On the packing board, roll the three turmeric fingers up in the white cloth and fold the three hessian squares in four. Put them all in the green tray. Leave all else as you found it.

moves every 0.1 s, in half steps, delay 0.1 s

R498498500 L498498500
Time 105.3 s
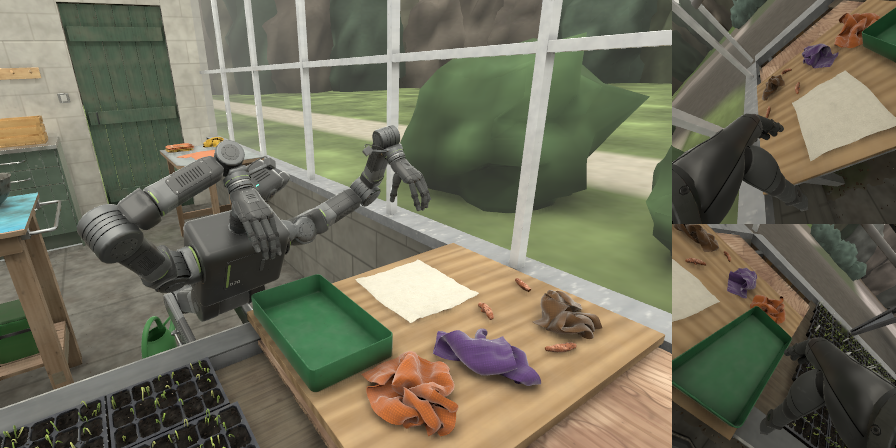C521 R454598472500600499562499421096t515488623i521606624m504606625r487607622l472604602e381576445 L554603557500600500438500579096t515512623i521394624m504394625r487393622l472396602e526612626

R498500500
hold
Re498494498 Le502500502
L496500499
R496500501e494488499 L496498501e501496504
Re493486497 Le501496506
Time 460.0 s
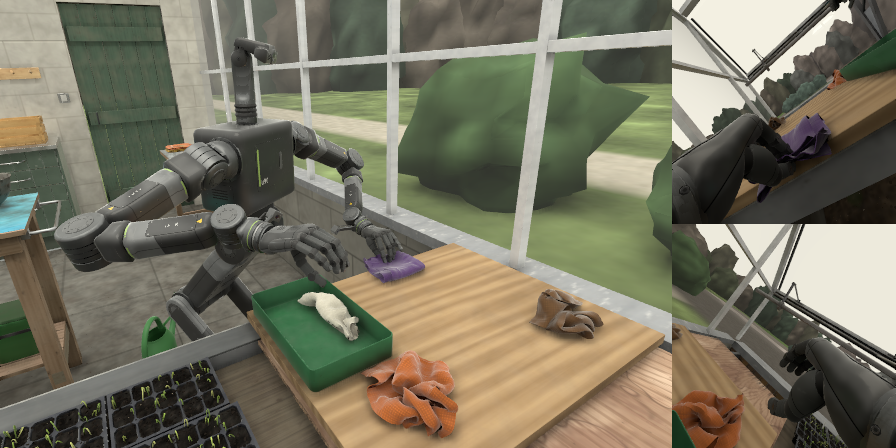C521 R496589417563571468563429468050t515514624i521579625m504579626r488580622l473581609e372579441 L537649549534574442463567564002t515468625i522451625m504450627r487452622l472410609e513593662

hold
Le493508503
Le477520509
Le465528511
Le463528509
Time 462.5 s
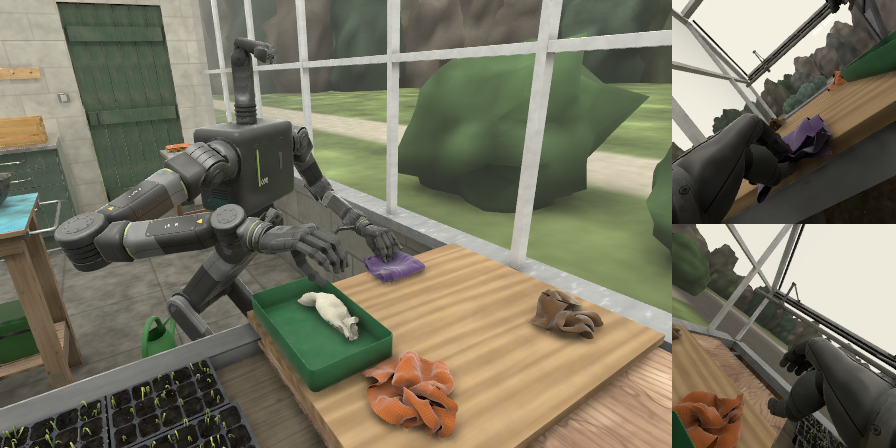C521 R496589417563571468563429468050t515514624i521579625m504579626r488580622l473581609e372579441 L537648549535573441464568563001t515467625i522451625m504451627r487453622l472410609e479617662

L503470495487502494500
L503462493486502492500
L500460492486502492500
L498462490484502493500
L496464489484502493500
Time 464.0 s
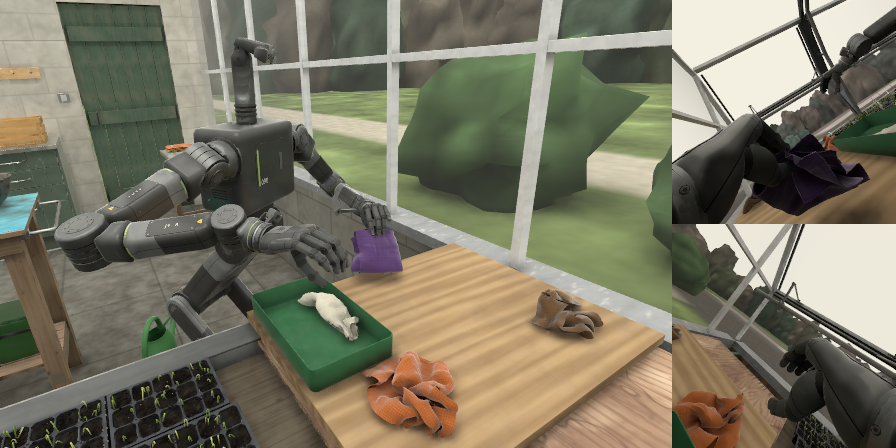C521 R496589417563571468563429468050t515514624i521579625m504579626r488580622l473581609e372579441 L526617534509550414494586550001t516467625i522450626m504451627r488453622l472410609e496611660

L478468472496524499500
L477472468496524499500
L477478464496526499500
L474482458498526500500
L472488452498526500500
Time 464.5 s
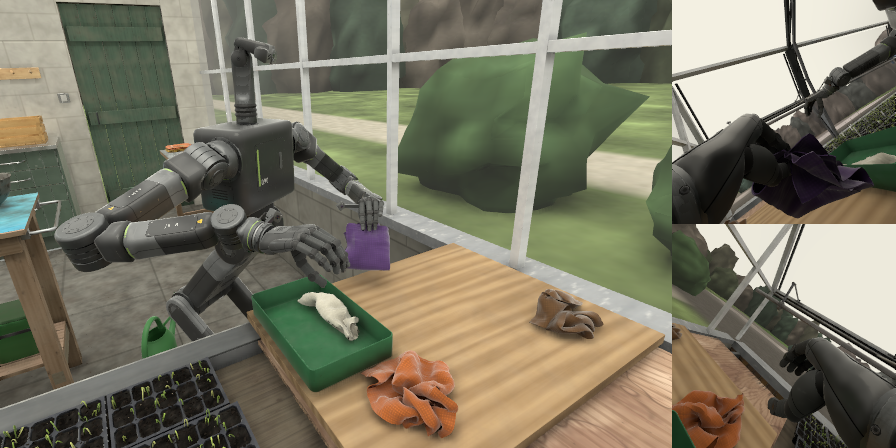C521 R496589417563571468563429468050t515514624i521579625m504579626r488580622l473581609e372579441 L518610524489548413506588547001t516467625i522450626m504451627r488453622l472410609e510608651

L472494450500526500500e540506443
L472496450500526500500e537506438
L472498448500526500500
L472498448500526500500
L470498449500526500500
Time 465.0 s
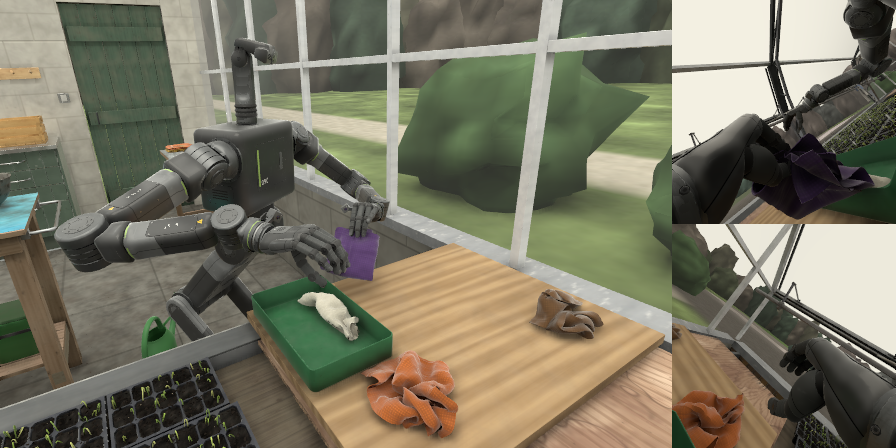C521 R496589417563571468563429468050t515514624i521579625m504579626r488580622l473581609e372579441 L509610510467547418518588544001t516467625i522450626m504451627r488453622l472410609e520609634

L469498447500526500500
L472498448500526500500
L470498449500526500500
L468498451500524500500
L466502454500524500500
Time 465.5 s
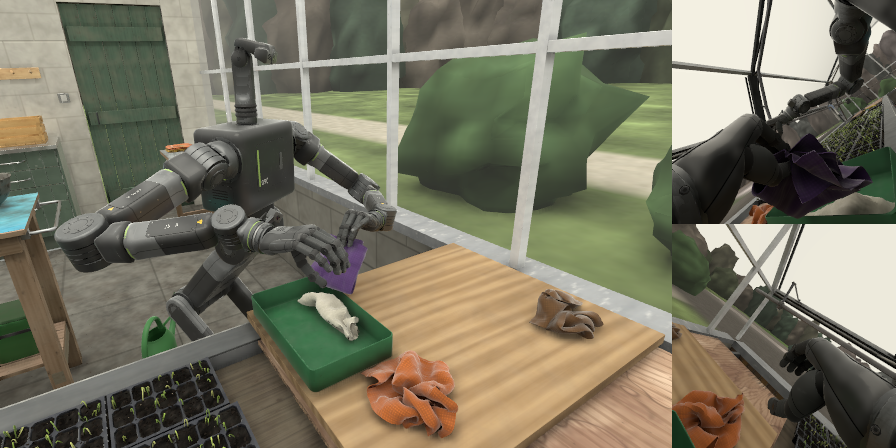C521 R496589417563571468563429468050t515514624i521579625m504579626r488580622l473581609e372579441 L500610495448547429528588538001t516467625i522450626m504451627r488453622l472410609e526608613

L465506456500524500500
L464508462500520500500
L459512467502518500500
L458516472502516498500
L458518474500516498500
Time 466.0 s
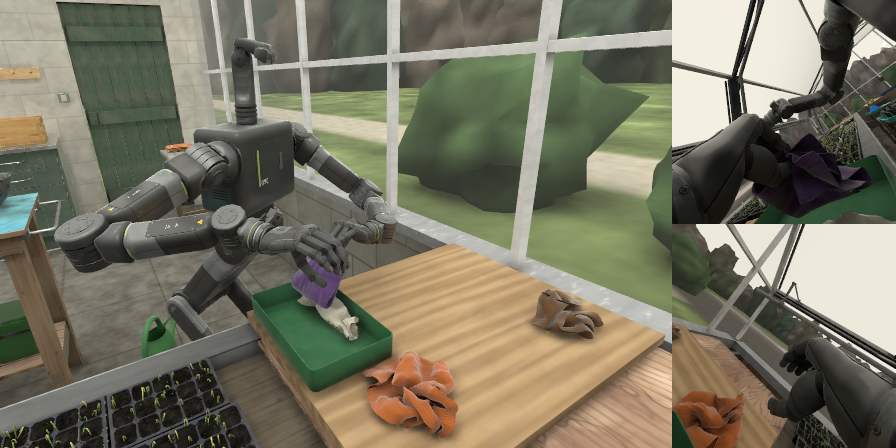C521 R496589417563571468563429468050t515514624i521579625m504579626r488580622l473581609e372579441 L489613485436548441535588533001t516467625i522450626m504451627r488453622l472410609e525608596

L458518474500514498500
L456518474502514498500
L457518476502516498500
L457520476502516500500
L465516478502512500500
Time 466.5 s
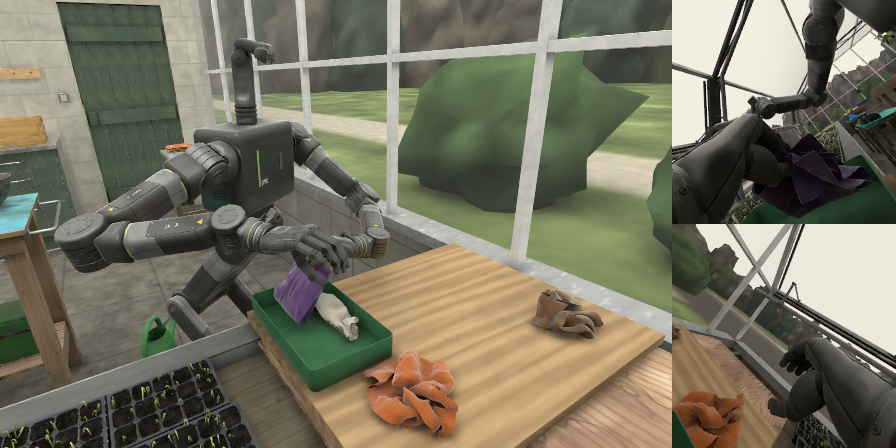C521 R496589417563571468563429468050t515514624i521579625m504579626r488580622l473581609e372579441 L476619478428550451541587528001t516467625i522450626m504451627r488453622l472410609e520608581

L475510485500508498500
L486504492500506498500
hold
L500498502
hold
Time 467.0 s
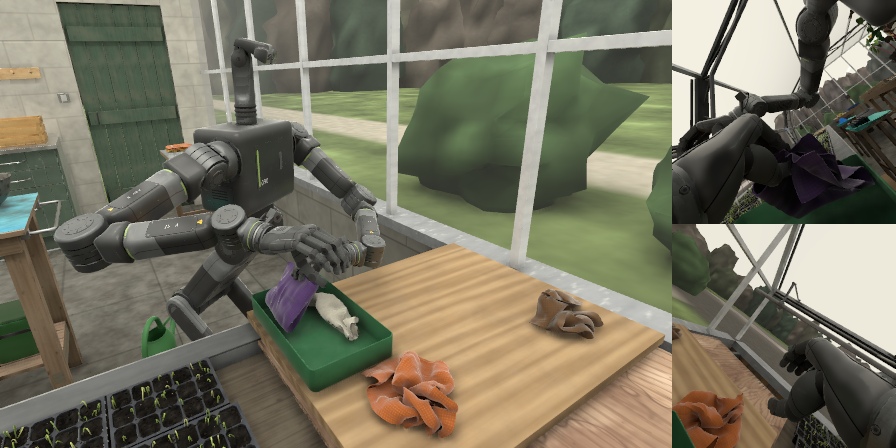C521 R496589417563571468563429468050t515514624i521579625m504579626r488580622l473581609e372579441 L473620475426550455543586527001t516467625i522450626m504452627r488453622l472410609e518607577

hold
hold
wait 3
L496498499
L489500496502500498500
L484502493501500496500
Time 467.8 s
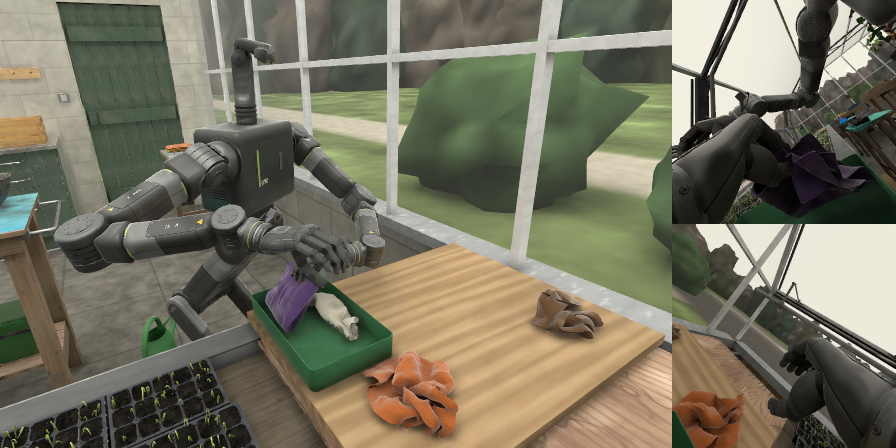C521 R496589417563571468563429468050t515514624i521579625m504579626r488580622l473581609e372579441 L472621475427551455543586527001t516467625i522450626m504452627r488453622l472410609e518607576

L482500489501500496500
L479502488503500495500e501488484
L480506490503500493500e505484485
L487512494503500493500e502490489
L494518501503500495500e499496494
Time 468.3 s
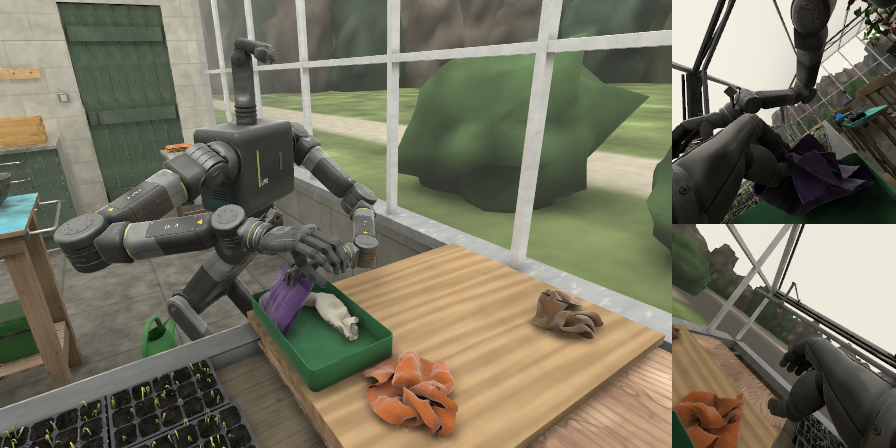C521 R496589417563571468563429468050t515514624i521579625m504579626r488580622l473581609e372579441 L467622472429555456547583529001t516467625i522450626m504452627r488453622l472410609e518605573

L503520506503498495500e500498500
L510518510503498493500e503498504
L515516513503500493500e505498507
L517512515505502495500
L517510515505500495500
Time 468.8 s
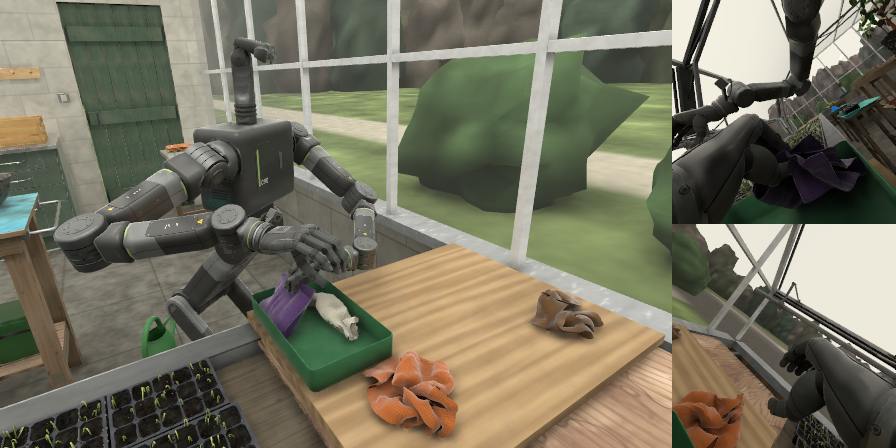C521 R496589417563571468563429468050t515514624i521579625m504579626r488580622l473581609e372579441 L469628474432560458551580532001t516467625i522450625m504452627r488453622l472410609e519604574

L517508515503500493500
L514506511
L508502509502500498500
hold
L502498502
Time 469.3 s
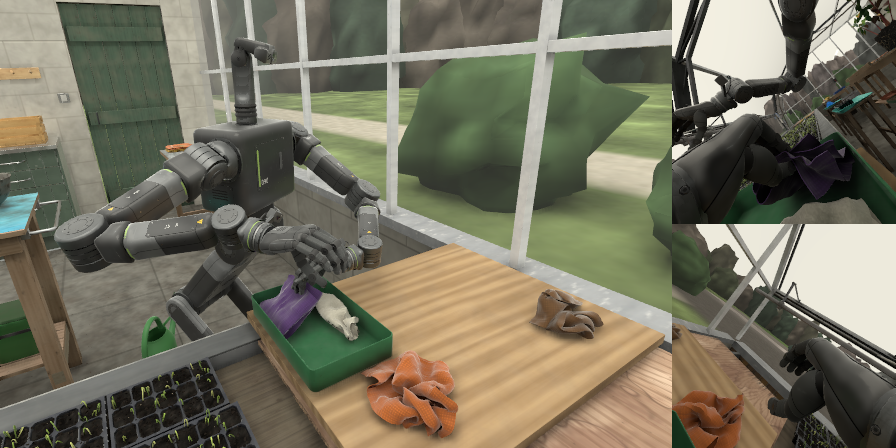C521 R496589417563571468563429468050t515514624i521579625m504579626r488580622l473581609e372579441 L472630477435564460554577534001t516467625i522450625m504452627r488453622l472410609e521603577

hold
L500498502
hold
hold
L501498504
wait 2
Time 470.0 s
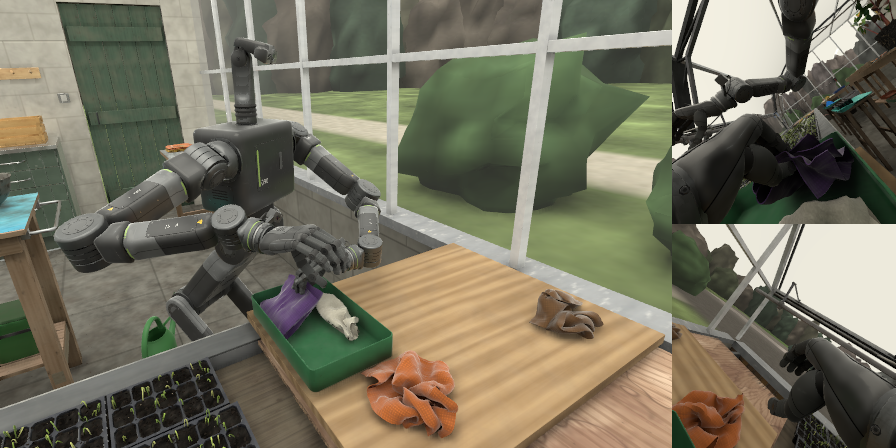C521 R496589417563571468563429468050t515514624i521579625m504579626r488580622l473581609e372579441 L473630477435564460554577534001t516467625i522450625m504452627r488453622l472410609e521603577

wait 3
L501498504
L503500506500500498500
L505504507
L507504507502500498500
L507504507
L507502507502502498500
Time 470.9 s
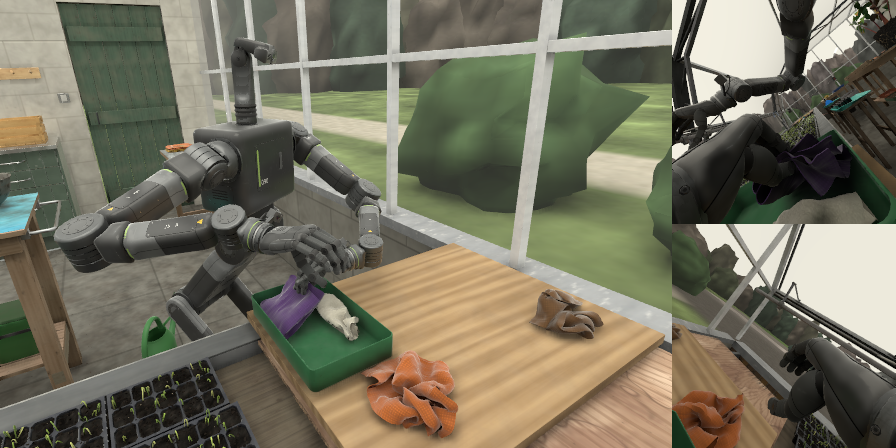C521 R496589417563571468563429468050t515514624i521579625m504579626r488580622l473581609e372579441 L474631478436565460555576535001t516467625i522450625m504452627r488453622l472410609e522603578

L508504509502502498500
L507506507502500498500
L507506507501500496500
L507506507
L505506505502500498500
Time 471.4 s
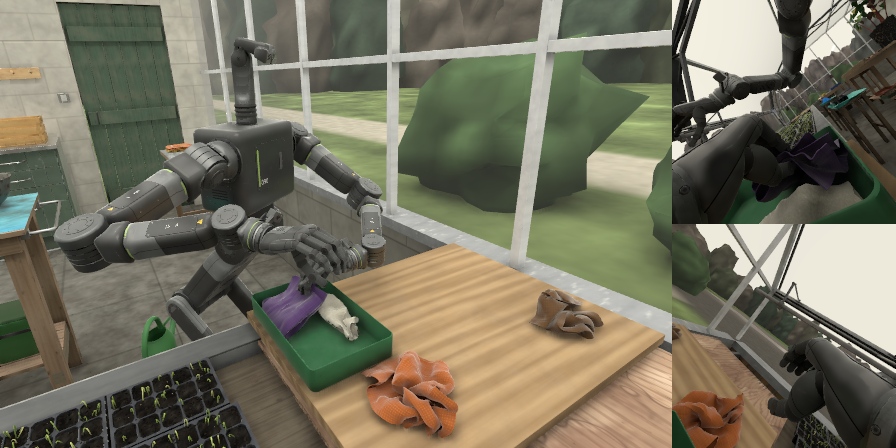C521 R496589417563571468563429468050t515514624i521579625m504579626r488580622l473581609e372579441 L476633479437568461558574535001t516467625i522450625m504452627r488453622l472410609e523602578

L502508502503500495500
L502508500503500493500
L502508498503500495500
L500508498503500495500
L498508498
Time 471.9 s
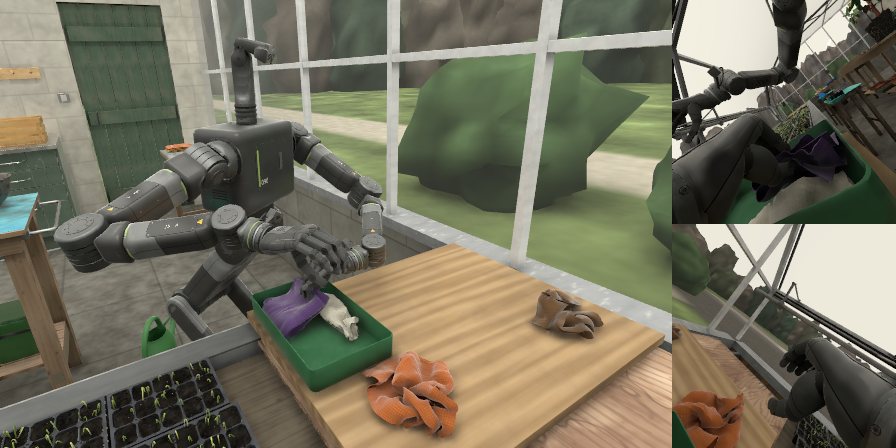C521 R496589417563571468563429468050t515514624i521579625m504579626r488580622l473581609e372579441 L477636479440571463561570537001t516467625i522450625m504452627r488453622l472410609e523601577

L498508498501500496500
L498508498503500495500
L498506498
L498506500502500498500
hold
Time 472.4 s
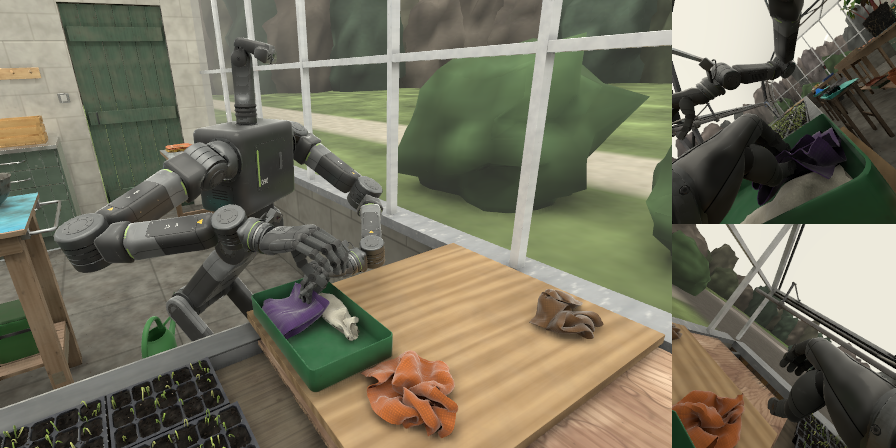C521 R496589417563571468563429468050t515514624i521579625m504579626r488580622l473581609e372579441 L476639478442574465563568539001t516467625i522450625m504452626r488453622l472410609e523600576

hold
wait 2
L500496500t500488496i499505498m500502498r500498500l500501500
Lt499497498i500492501m500491499r499491501l500508502
L498496500t499506499i499485500m500482499r499481500l500513501
L496494501t499510500i499484500m501485500r499482500l500513500
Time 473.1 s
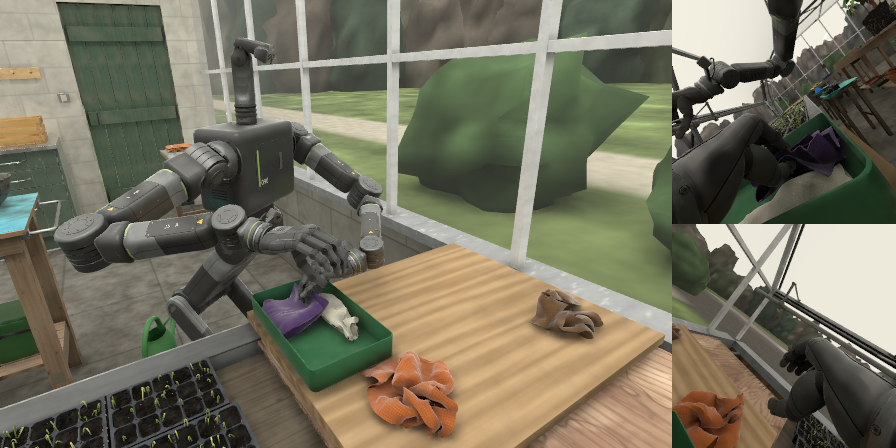C521 R496589417563571468563429468050t515514624i521579625m504579626r488580622l473581609e372579441 L476639478443574465563567539008t516466624i521443626m504443625r487444622l472418611e523600576

L496494499t499510501i500486500m500488500r500488499
Li500493500r501496499
L498496500r501497500l501503499
L498494500m500499500
hold
